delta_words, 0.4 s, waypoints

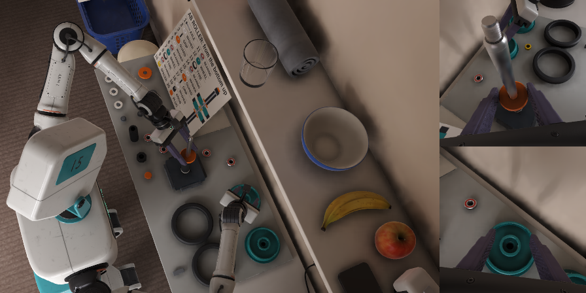R 293 1496 453, 34 79 51, 83 0 -55, 67. L 65 1392 564, 52 79 -33, -54 0 -84, 56. Base. Camera 1586, 12 91 39, 99 -13 0

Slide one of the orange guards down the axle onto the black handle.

L left 1 down 41 tipaway 0 open 13 B500500500
